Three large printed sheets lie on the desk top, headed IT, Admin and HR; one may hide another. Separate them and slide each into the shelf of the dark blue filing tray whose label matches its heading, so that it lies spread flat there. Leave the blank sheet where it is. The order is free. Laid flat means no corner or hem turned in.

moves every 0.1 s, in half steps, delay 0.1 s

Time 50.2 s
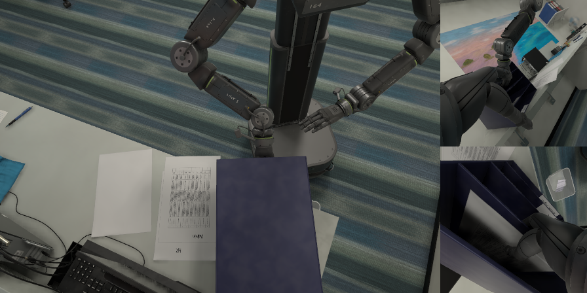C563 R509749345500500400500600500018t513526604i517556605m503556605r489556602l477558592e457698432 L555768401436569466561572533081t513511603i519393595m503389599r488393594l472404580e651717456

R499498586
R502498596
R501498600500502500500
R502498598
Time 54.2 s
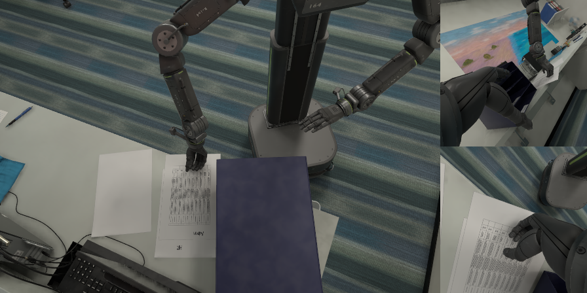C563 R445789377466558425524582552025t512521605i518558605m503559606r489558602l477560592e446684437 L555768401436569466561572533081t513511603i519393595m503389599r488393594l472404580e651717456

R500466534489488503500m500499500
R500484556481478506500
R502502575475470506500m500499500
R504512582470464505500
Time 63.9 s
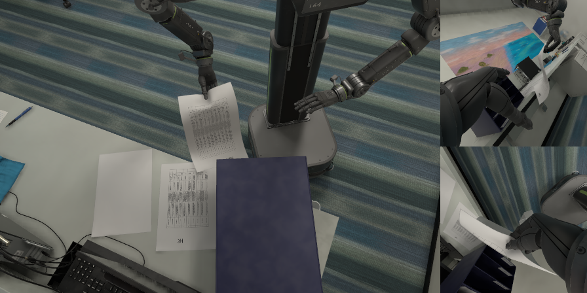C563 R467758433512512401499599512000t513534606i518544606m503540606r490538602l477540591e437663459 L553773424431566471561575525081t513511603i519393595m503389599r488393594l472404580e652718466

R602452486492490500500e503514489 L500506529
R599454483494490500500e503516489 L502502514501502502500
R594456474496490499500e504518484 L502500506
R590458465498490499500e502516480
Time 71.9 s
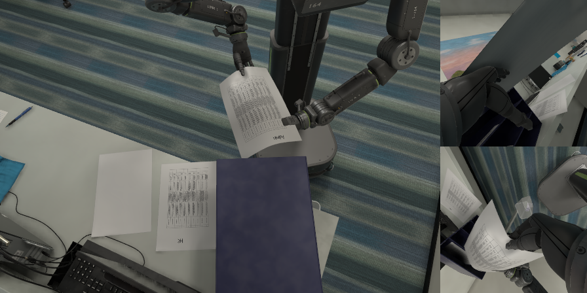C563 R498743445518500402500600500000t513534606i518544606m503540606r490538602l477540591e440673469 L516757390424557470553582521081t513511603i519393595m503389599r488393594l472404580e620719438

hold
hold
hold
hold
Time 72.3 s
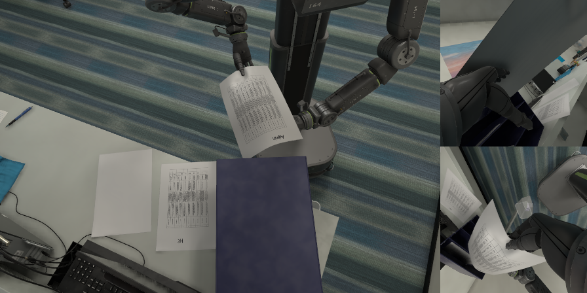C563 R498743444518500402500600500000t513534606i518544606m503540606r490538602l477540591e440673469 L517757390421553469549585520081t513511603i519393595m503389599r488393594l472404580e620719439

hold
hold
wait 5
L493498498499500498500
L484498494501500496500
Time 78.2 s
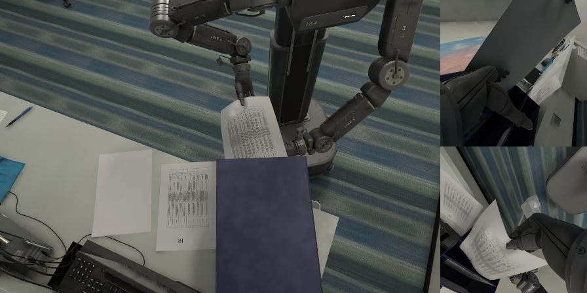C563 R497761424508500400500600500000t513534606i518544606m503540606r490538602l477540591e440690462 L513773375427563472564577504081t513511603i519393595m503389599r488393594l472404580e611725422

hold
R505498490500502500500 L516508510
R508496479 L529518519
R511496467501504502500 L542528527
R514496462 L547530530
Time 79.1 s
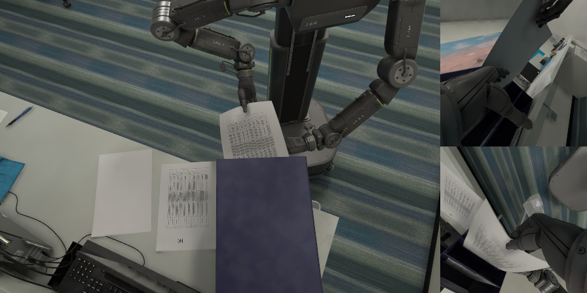C563 R499760416505500400500600500000t513534606i518544606m503540606r490538602l477540591e441693461 L525780383429563470564576508081t513511603i519393595m503389599r488393594l472404580e624730429

R515496454500504500500 L618518573516478499500
R517500445500504500500 L623516576518476499500
R519502438500504500500 L626516577518476499500
R519504432500506500500 L620516573518476499500
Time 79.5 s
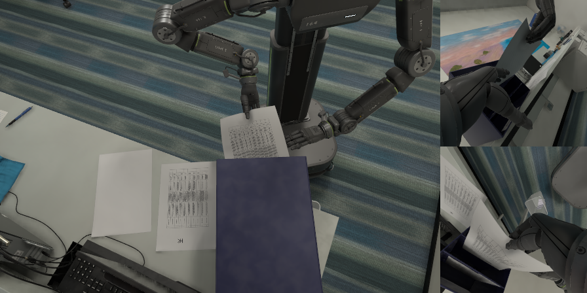C563 R501760409503500400500600500000t513534606i518544606m503540606r490538602l477540591e441695460 L542783392433567468563574521081t513511603i519393595m503389599r488393594l472404580e639733440

R520504429500506500500 L588512555512482498500
R522506429500506500500 L552508533
R520508427
R517508424500504500500 L506500505
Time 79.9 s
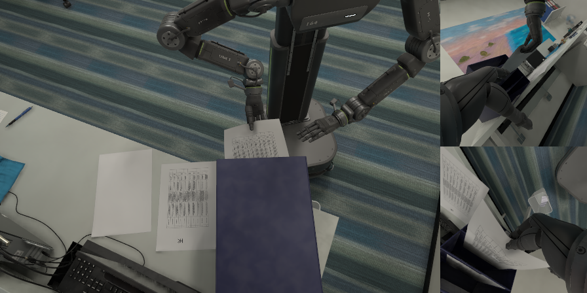C563 R504761397500500400500600500000t513534606i518544606m503540606r490538602l477540591e444702459 L555785401437570466562572532081t513511603i519393595m503389599r488393594l472404580e651733455

R516508420500504500500
R513508417
R513508417500504500500
R512510415
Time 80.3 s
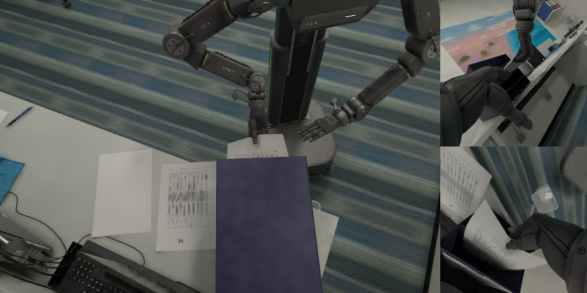C563 R506762385498500400500600500000t513534606i518544606m503540606r490538602l477540591e448708455 L555785401437570466562572532081t513511603i519393595m503389599r488393594l472404580e651733455

R512510415
R512510415500502500500
R510508416
R509508420500502500500
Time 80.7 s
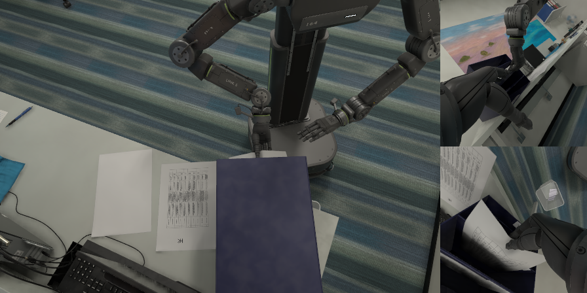C563 R508764371496499400499600500000t513534606i518544606m503540606r490538602l477540591e452714450 L555785401437570466562572532081t513511603i519393595m503389599r488393594l472404580e651733455

R507504441
R505502467
hold
hold
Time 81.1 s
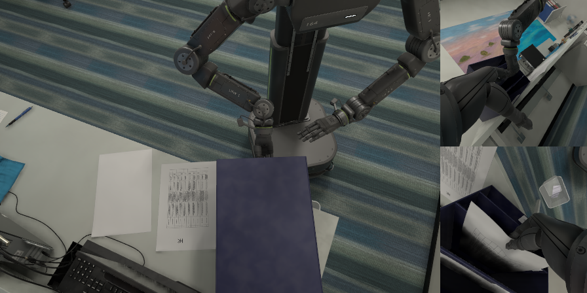C563 R509765362496500400499600500000t513534606i518544606m503540606r490538602l477540591e456718445 L555785401437570466562572532081t513511603i519393595m503389599r488393594l472404580e651733455

hold
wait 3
Rt500509498i499495498m501498499r499501501l500501501
Rt500501499i500501500m500505500r499508501l499507501
Rt500492499i500510501m500515501r500512501l499512501
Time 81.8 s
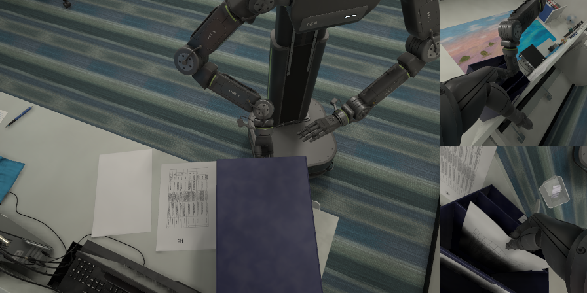C563 R509765361496500400499600500000t513534606i518545606m503540606r490539602l477541592e456718444 L555785401437570466562572532081t513511603i519393595m503389599r488393594l472404580e651733455

Rt500488499i500512500m500512500r500513500l500517500
Rt500489499i500511500m501510499r501507499l501511500
Ri500504498r500507499l501505499
Rr500504500
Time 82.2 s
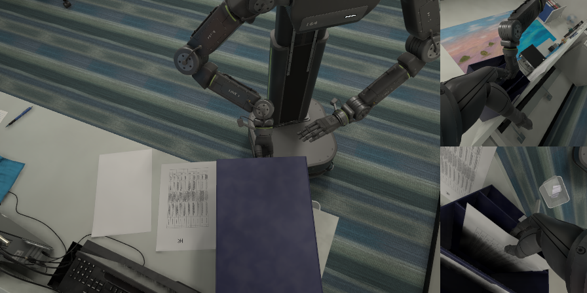C563 R509765361496500400499600500019t513524605i518557606m503554606r490552602l476557592e456718444 L555785401437570466562572532081t513511603i519393595m503389599r488393594l472404580e651733455

Rm500501500
hold
hold
R501500496
R500502487499498498500
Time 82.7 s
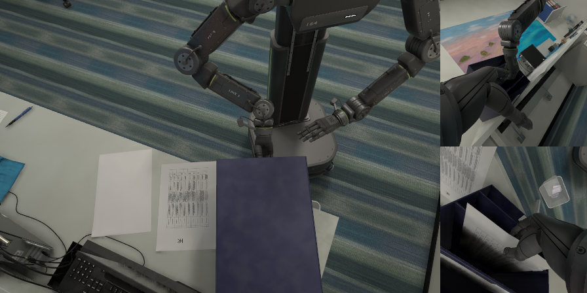C563 R509765361496500400499600500021t513523605i518556605m504556605r489556602l477557592e456718444 L555785401437570466562572532081t513511603i519393595m503389599r488393594l472404580e651733455

R499504477499496498500
R498506473500494500500
R499510475500494500500
R500516485
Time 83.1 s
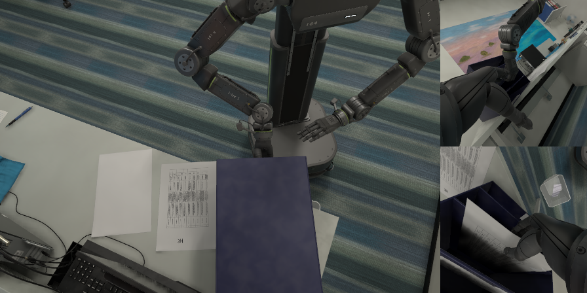C563 R509767357498500400500600500021t513523605i518556605m504556605r489556602l477557592e457718442 L555785401437570466562572532081t513511603i519393595m503389599r488393594l472404580e651733455

R502518493
R501512498500498500500
R502506493
R501500483t500501500
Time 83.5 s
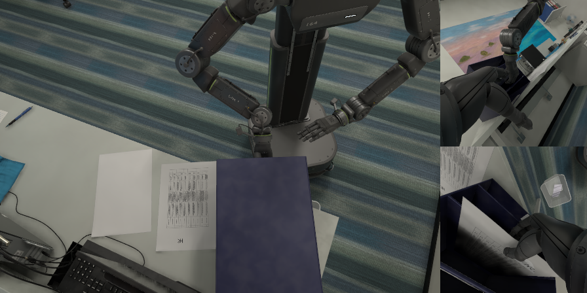C563 R509769356499500400500600500022t513522605i518556605m504556605r489556602l477557592e458719442 L555785401437570466562572532081t513511603i519393595m503389599r488393594l472404580e651733455

R500500471
R500500465
R501498460
R501498462t500503500
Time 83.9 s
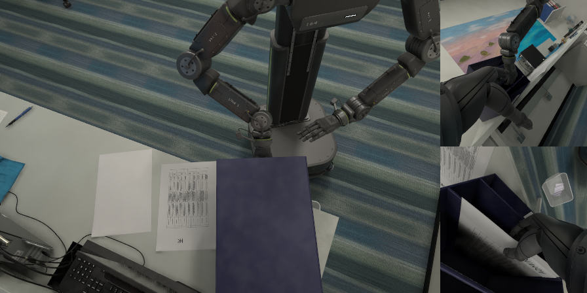C563 R509769352500500400500600500023t513521605i518556605m504556605r489556602l477557592e459719440 L555785401437570466562572532081t513511603i519393595m503389599r488393594l472404580e651733455

R501498460t500503499
R501498460t500503499
R500492466
R500480479
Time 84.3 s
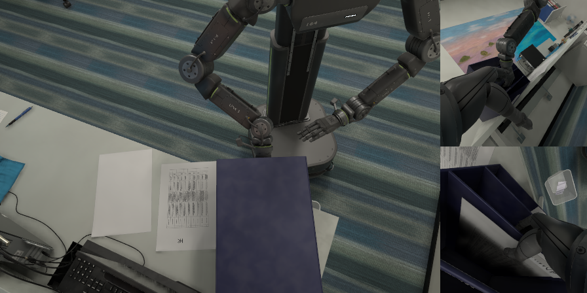C563 R509769345500500400500600500022t513522604i518556605m504556605r489556602l477557592e461720436 L555785401437570466562572532081t513511603i519393595m503389599r488393594l472404580e651733455

R499476498t500503500
R501478518t500501500
R502486541t500499500
R500492563
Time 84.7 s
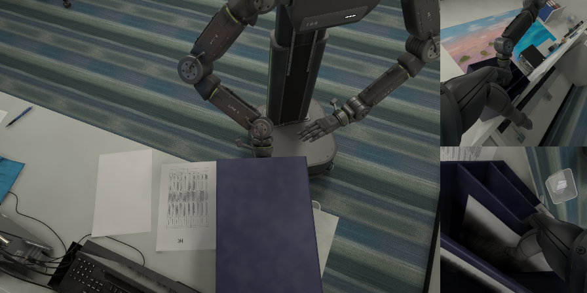C563 R509766346500500400500600500019t513524604i518556605m504556605r489556602l477557592e459719436 L555785401436570466562572532081t513511603i519393595m503389599r488393594l472404580e651733455

R501496581
R501498594
R503498599
R501498602
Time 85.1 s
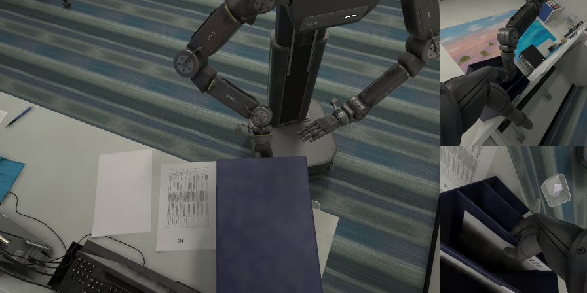C563 R509765357500500400500600500020t513523604i518556605m504556605r489556602l477557592e456717440 L555785401436570466562572532081t513511603i519393595m503389599r488393594l472404580e651733455

R501498585
R500498556
hold
R501500510
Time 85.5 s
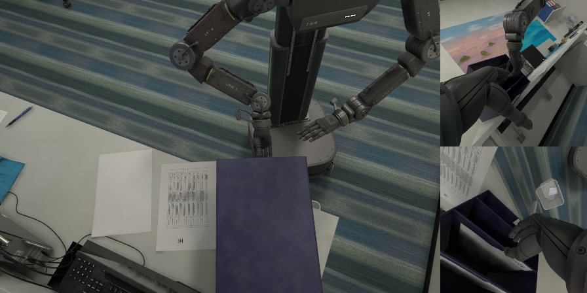C563 R509765369500500400500600500020t513523604i518556605m504556605r489556602l477557592e453715448 L555785401437570466562572532081t513511603i519393595m503389599r488393594l472404580e651733455

hold
hold
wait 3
R501498502
hold
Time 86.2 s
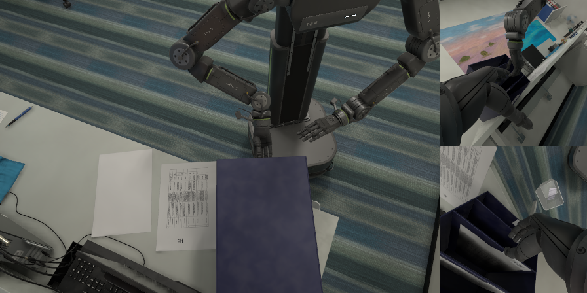C563 R509765370500500400500600500020t513523604i518556605m504556605r489556602l477557592e453715448 L555785401437570466562572532081t513511603i519393595m503389599r488393594l472404580e651733455

R501496504
hold
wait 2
R465510523510502499500t500498501i500502501m500502500r500502500l500502500
R427520543521506500500
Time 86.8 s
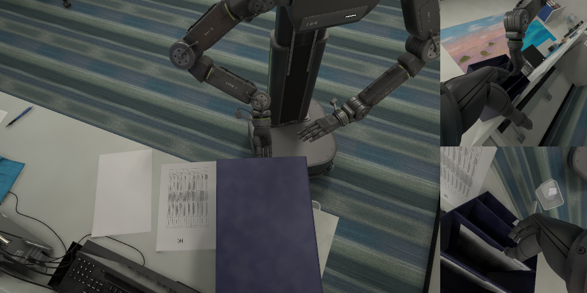C563 R509765370500500400500600500021t513523604i518556605m504556605r489556602l477557592e452714448 L555785401437570466562572532081t513511603i519393595m503389599r488393594l472404580e651733455

R394530557529508500500t500498500r500502500l500502500
R379530557531510499500
R373530542532514497500
R371528524534518496500
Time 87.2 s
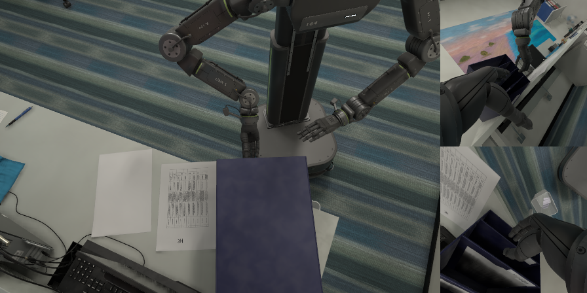C563 R495770377497512401501599512025t512521605i518558606m504558605r489558602l477559592e445703448 L555785401436570466562572532081t513511603i519393595m503389599r488393594l472404580e651733455

R368524500536524493500
R367520482538528493500
R364518470538530493500
R364516464536532493500
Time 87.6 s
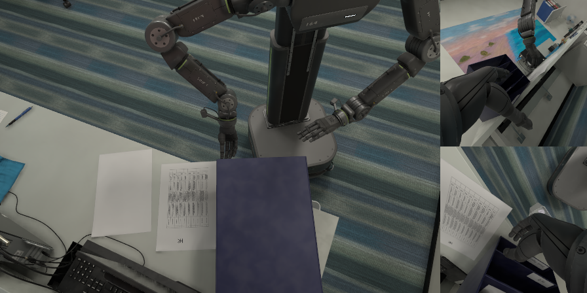C563 R472775378485534407507594533025t512521604i518558606m504558605r489558602l477560592e439685442 L555785401437570466562572532081t513511603i519393595m503389599r488393594l472404580e651733455

R363516462536532493500
R371516459533532492500
R394528461527526492500
R425540460519520494500
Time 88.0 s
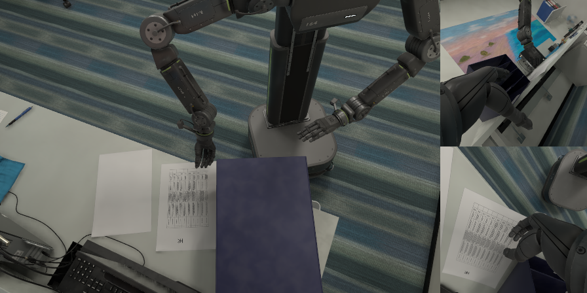C563 R452779373474549417515587547025t512521604i518558606m504558605r489558602l477560592e439681439 L555785401437570466562572532081t513511603i519393595m503389599r488393594l472404580e651733455

R457554463
R482560468506506498500
R496556480
R504544493
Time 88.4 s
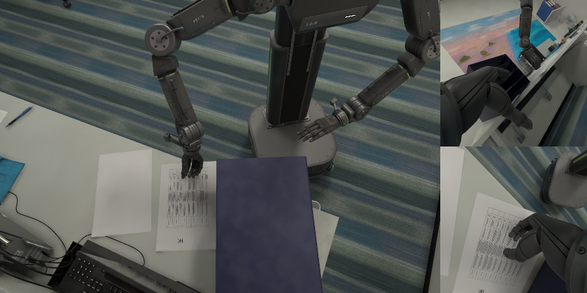C563 R442786367468557424522582552025t512521604i518558606m504558605r489558602l477560592e441690438 L555785401437570466562572532081t513511603i519393595m503389599r488393594l472404580e651733455

R505526511
R504512526
R501506537
R500502542m499505501
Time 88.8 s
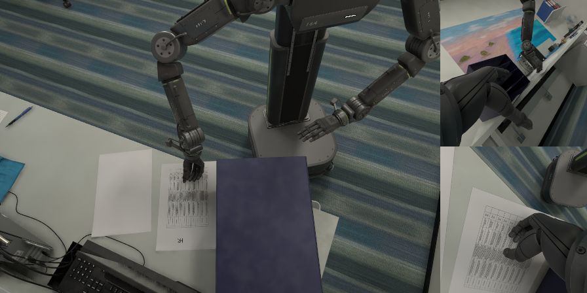C563 R442792367468557424522582553023t512521604i518558606m504553604r489558602l477560592e443696438 L555785401437570466562572532081t513511603i519393595m503389599r488393594l472404580e651733455

R501502544m499507502
R501502546m499508502
R501502546m500509502
R501498544m500510502
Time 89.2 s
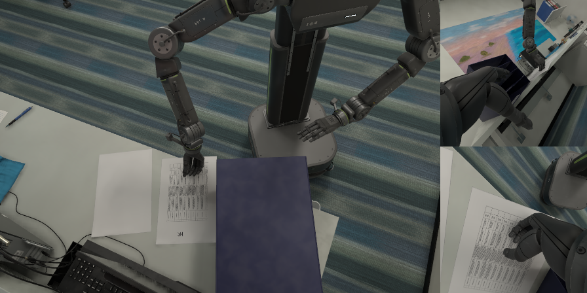C563 R442792373468557424522582552022t512521604i518558606m503552604r489557602l477560592e441692440 L555785401437570466562572532081t513511603i519393595m503389599r488393594l472404580e651733455

R500484534m500511503
R501468523m500512503
R500456515500498500500
R501452516496494501500m500503500
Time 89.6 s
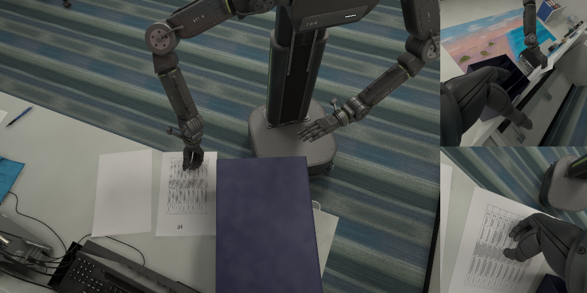C563 R442790378468557424522582553027t512521604i518558606m503563606r489558602l477560592e439686440 L555785401437570466562572532081t513511603i519393595m503389599r488393594l472404580e651733455

R500466535489486503500m500496499
R498484557481478506500m500494499
R500502575475470506500m500495499
R499512588472464504500
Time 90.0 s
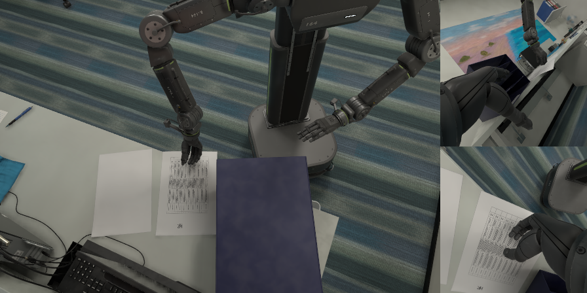C563 R441785383472551419517586548026t512521604i518558606m503560606r489558602l477560592e438677440 L555785401436570466562572532081t513511603i519393595m503389599r488393594l472404580e651733455

R502516591472462504500
R502516591470460505500
R504516589470460503500
R503514585470462503500
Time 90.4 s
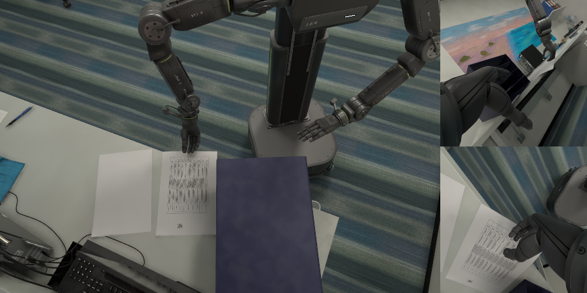C563 R441786395486539409506592539025t512521604i518558606m503558605r489558602l477560592e437677442 L555785401437570466562572532081t513511603i519393595m503389599r488393594l472404580e651733455

R504510563477472501500e500528542
hold
hold
hold
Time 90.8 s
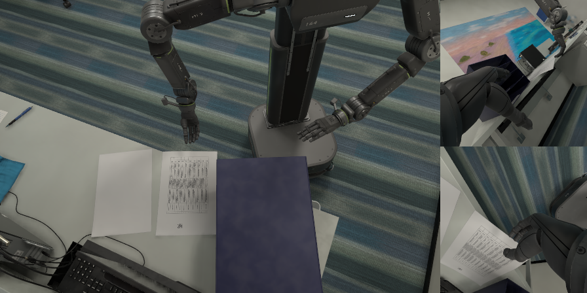C563 R441788405501527404500596527025t512521604i518558606m503558605r489558602l477560592e437680448 L555785401437570466562572532081t513511603i519393595m503389599r488393594l472404580e651733455

R502498501
hold
R502502501498500501500i500498499r500499500l500499500
R502520499485500500500t501505499i499496499m500499500
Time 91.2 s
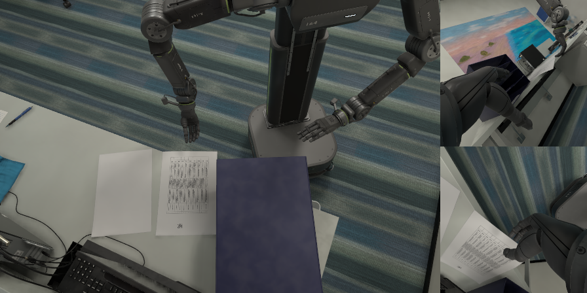C563 R442788406502526403500597526025t512521604i518558606m503558605r489558602l477559592e437681449 L555785401437570466562572532081t513511603i519393595m503389599r488393594l472404580e651733455

R503540495473502500500t500501500i500499500
R504556493465502500500t501505499i500497500m500499500
R507560489463502501500t500499500i500501500
R509550483469502501500
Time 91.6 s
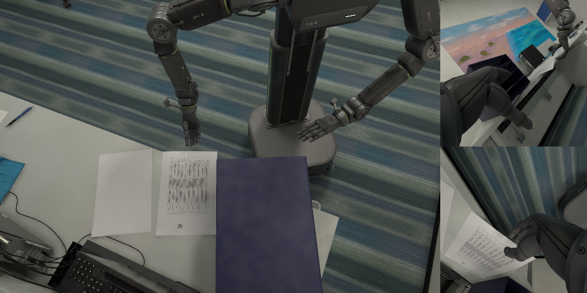C563 R442795404501510401500600510019t513525604i518555605m503557605r489557602l477559592e441694459 L555785401437570466562572532081t513511603i519393595m503389599r488393594l472404580e651733455

R508536472477502501500
R506520463
R503508455t500499501
R501498456
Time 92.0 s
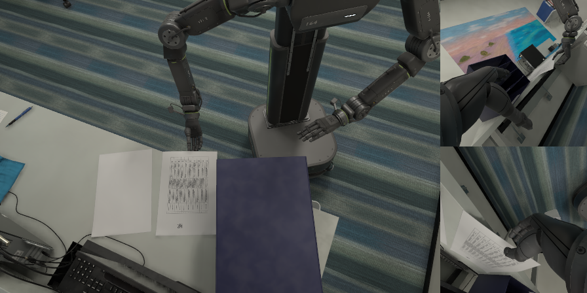C563 R443799400500500400500600500022t513523604i518556605m503557605r489557602l477559592e445703461 L555785401437570466562572532081t513511603i519393595m503389599r488393594l472404580e651733455

R502494460
R502492472
R502494485
hold
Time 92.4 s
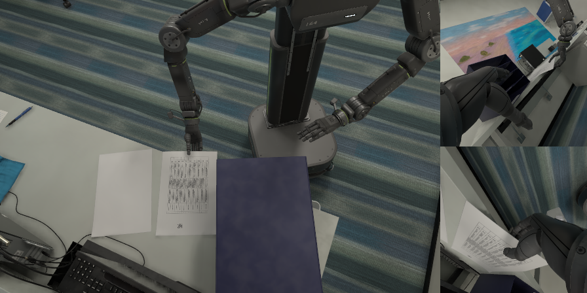C563 R443799393500500400500600500023t513522605i518556605m503557605r489557602l477559592e446704459 L555785401437570466562572532081t513511603i519393595m503389599r488393594l472404580e651733455

hold
hold
Rt500504500i500498500m500497500r500497500l500497500
Rt500506500i500496500m500495500r500495500l500495500
Rt500506500i500496500m500495500r500495500l500495500
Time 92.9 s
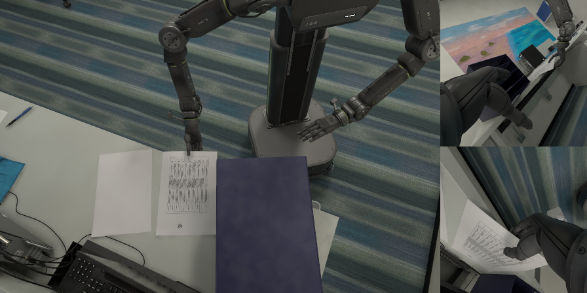C563 R443799393500500400500600500017t513525605i518555605m503554605r489554602l476556592e446704459 L555785401437570466562572532081t513511603i519393595m503389599r488393594l472404580e651733455

Rt500506500i500496500m500495500r500495500l500495500
Rt500505500i500496500m500495500r500495500l500495500
Rt500505500i500496500m500495500r500495500l501495500
Rt500506500i500495500m500495500r500495500l501495500
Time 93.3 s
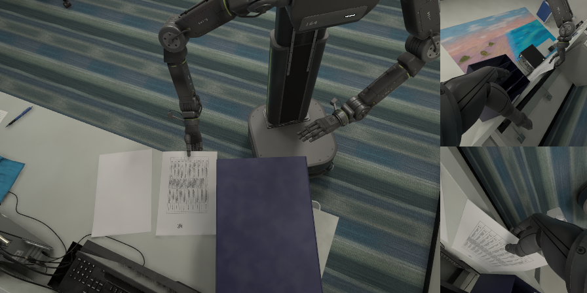C563 R443798393500500400500600500007t513531605i518550605m503549605r489549602l476550592e446704459 L555785401437570466562572532081t513511603i519393595m503389599r488393594l472404580e651733455

Rt500506500i500495500m500495500r500495500l500495500
Rt500505500i500495500m500495500r500495500l500495500
Rt500506499i500495500m500494500r500494500l500495500
Ri500494499m500494499r500494500l500495500
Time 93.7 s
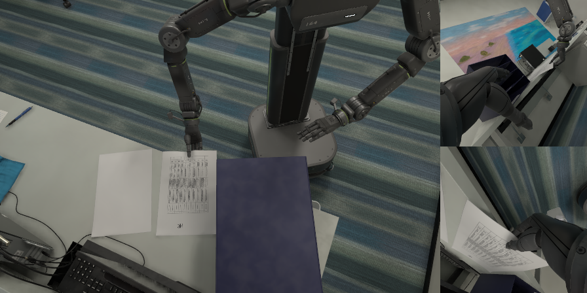C563 R443798393500500400500600500000t513535606i518546606m503544606r489543602l477544592e446704459 L555785401437570466562572532081t513511603i519393595m503389599r488393594l472404580e651733455

Ri500493498
Rt500510497i499495498m501497498
Rt501512497
hold
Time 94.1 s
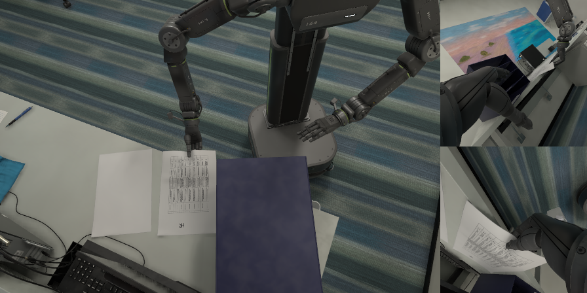C563 R443798393500500400500600500000t513535606i518545606m503541606r489538602l476540592e446704459 L555785401437570466562572532081t513511603i519393595m503389599r488393594l472404580e651733455

hold
Ri500494498
hold
R501496504
R502490508
R501480516
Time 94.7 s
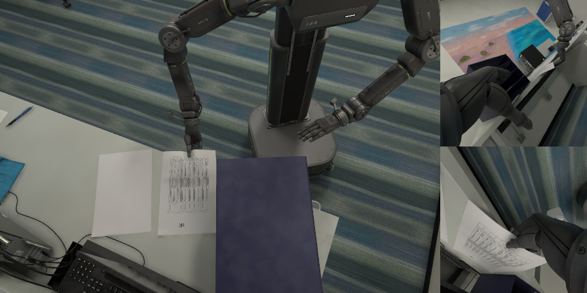C563 R443798393500500400500600500000t513536606i518546606m504542606r489538603l477540592e446704459 L555785401437570466562572532081t513511603i519393595m503389599r488393594l472404580e651733455

R501470525
R501460537
R503454551t500510497
R504448570502498499500
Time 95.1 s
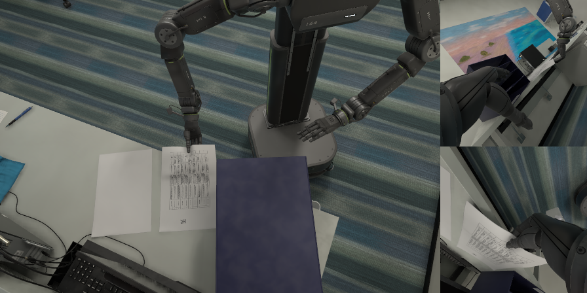C563 R443794397500500400500600500000t513536606i518546606m504542606r489538602l477540592e443700459 L555785401437570466562572532081t513511603i519393595m503389599r488393594l472404580e651733455

R506446588502496499500
R508444604504496499500 L502500506
R509444612504496501500e480436475 L502502512500502500500
R510444616504496501500e485446463 L500506527501504502500
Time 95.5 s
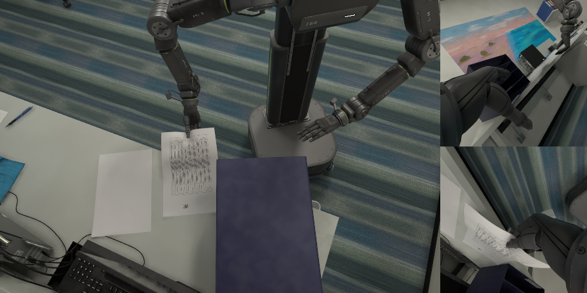C563 R444785413502503400500600503000t513536606i518546606m504542606r489538602l477540592e438687458 L555785401436570467562572532081t513511603i519393595m503389599r488393594l472404580e651733455

R510444616504496501500e489456464 L500508542
R514444611504496501500e493464469 L498512555499506502500
R522446600504494501500e496474478 L498512563499506502500
R539450580502494501500 L497514568499508502500
